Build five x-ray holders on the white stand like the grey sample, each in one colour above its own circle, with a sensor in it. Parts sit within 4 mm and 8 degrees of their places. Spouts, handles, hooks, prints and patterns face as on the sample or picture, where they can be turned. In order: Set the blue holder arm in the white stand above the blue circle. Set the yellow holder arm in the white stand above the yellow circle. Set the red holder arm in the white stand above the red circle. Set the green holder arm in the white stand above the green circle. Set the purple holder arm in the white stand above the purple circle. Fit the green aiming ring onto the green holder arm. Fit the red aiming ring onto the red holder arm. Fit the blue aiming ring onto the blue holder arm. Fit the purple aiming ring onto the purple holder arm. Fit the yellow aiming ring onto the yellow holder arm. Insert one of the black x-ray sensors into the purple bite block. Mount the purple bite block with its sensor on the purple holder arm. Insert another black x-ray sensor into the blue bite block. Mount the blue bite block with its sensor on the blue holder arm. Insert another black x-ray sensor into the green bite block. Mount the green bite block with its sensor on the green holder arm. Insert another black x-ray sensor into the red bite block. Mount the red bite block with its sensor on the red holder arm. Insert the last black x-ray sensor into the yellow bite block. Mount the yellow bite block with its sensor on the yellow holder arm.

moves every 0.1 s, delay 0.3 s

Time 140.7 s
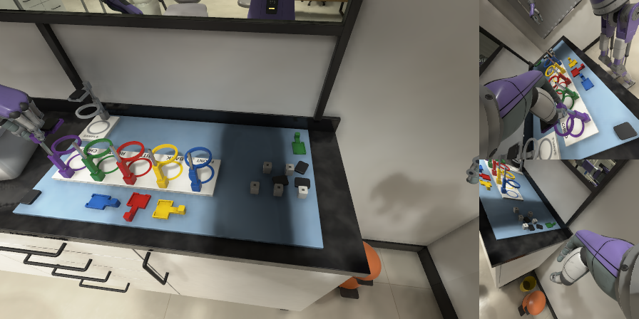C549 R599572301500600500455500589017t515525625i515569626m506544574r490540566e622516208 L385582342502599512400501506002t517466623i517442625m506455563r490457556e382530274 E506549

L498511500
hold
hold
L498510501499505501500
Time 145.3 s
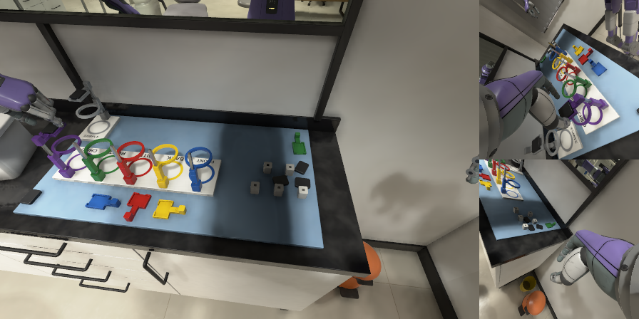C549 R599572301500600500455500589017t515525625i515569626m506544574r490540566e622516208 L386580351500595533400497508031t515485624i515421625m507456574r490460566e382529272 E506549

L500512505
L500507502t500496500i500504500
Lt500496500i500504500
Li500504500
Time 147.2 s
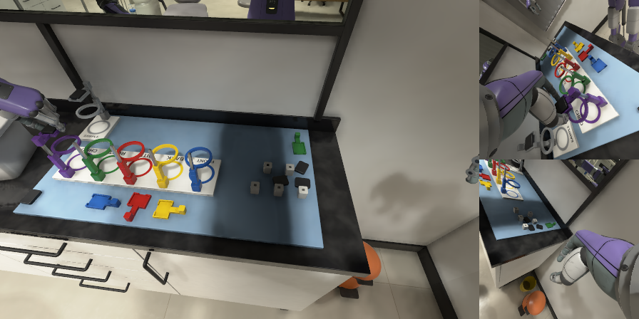C549 R599572301500600500455500589017t515525625i515569626m506544574r490540566e622516208 L385585353501595532400499505019t516477624i515430625m507456566r490459558e384531275 E506549

L502499501500504500500
L502498501500505500500
L502499500500505500500
L502499500500505500500
L502499500500504500500
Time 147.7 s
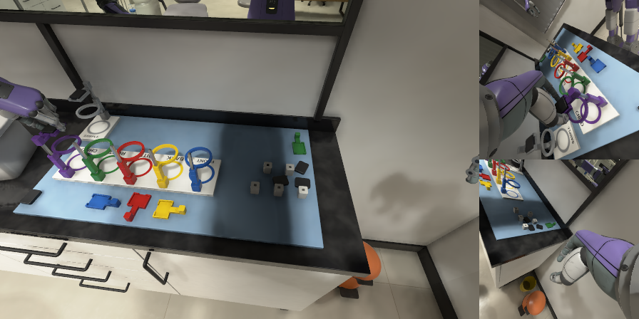C549 R599572301500600500455500589017t515525625i515569626m506544574r490540566e622516208 L385585354502595532400499509019t516477624i515430625m507455563r490458557e385531277 E506549

hold
hold
hold
Lt500494499i501506499
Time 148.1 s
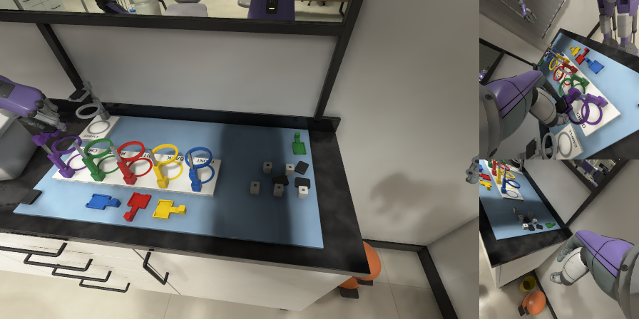C549 R599572301500600500455500589017t515525625i515569626m506544574r490540566e622516208 L386585353505595532401500516019t516477624i515430625m507455563r490458556e386531279 E506549

Lt500501500i500501500
Li500499500
Lt500501500i500498500
Lt500501500i500498500
Lt500503500i500497500
Lt499507500i500494500m500501504r500501503
Lt499506500m500501507r500501505
Lm500502507r500502506
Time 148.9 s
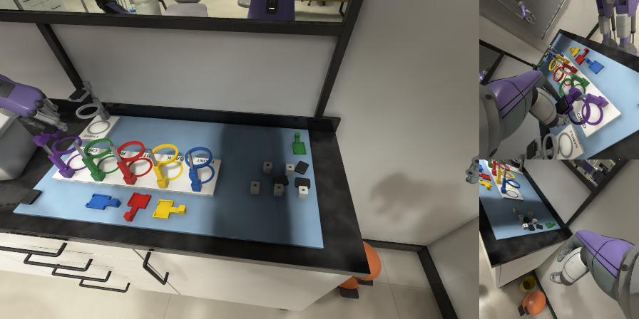C549 R599572301500600500455500589017t515525625i515569626m506544574r490540566e622516208 L386585354505595532401500516023t516479625i515427626m507455563r490458556e386531279 E506549

Lm500500506r500501506
Lm500500504
Lr500500503
hold
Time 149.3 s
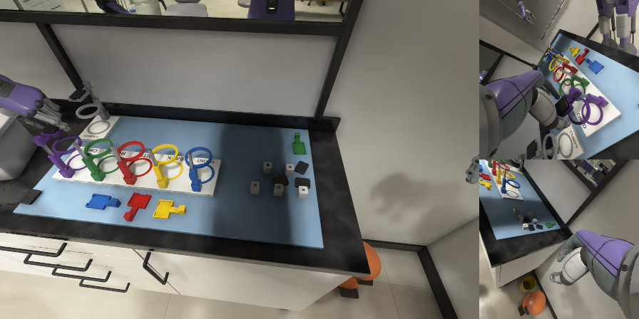C549 R599572301500600500455500589017t515525625i515569626m506544574r490540566e622516208 L386585354505595532401500516031t515486625i515422626m507457571r490460563e386531279 E506549

Lt500499500
L499496499
L499490497m500500501
L498481493500495500500t500498500i501502500
L497475488499486500500t500494499i501507499m500500499r500500499
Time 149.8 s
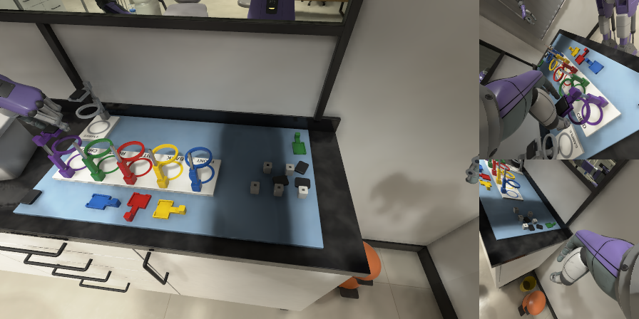C549 R599572301500600500455500589017t515525625i515569626m506544574r490540566e622516208 L386584353505595531401500516031t515485625i515422626m507457574r490460566e386531279 E506549

L495475485498477500500t500498500i500502500m499500500r500500501
L494482485497470500500r500500501
L494490488496466499500m500500501
L494495490496465498500
